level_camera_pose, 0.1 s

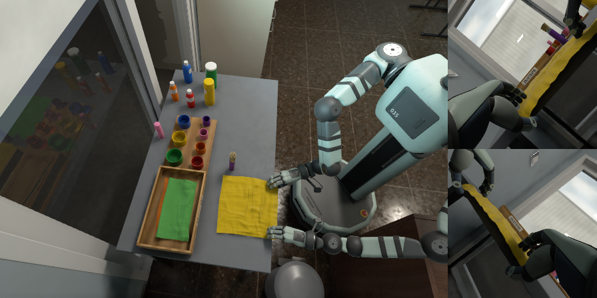R 227 986 385, -61 78 -16, -75 -63 -22, 42, tips 13 13 104, 17 67 105, 3 69 105, -11 67 103. L 206 983 196, -62 77 13, 76 64 -15, 41, tips 13 -14 104, 18 -66 105, 3 -68 105, -10 -68 103. Base. Camera 971, 1 87 50, 100 -1 0
R557747346439578484425437478042t500500500i500500500m500500500r500500500 L551746299438577513576564485041t500500500i500500500m500500500r500500500 B500500500

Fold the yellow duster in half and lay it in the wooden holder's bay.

R556747346439577484426436478037t500501500i500498500m500497500r500498500 L550746299437576513575565485034t500499500i500502500m500504500r500502500
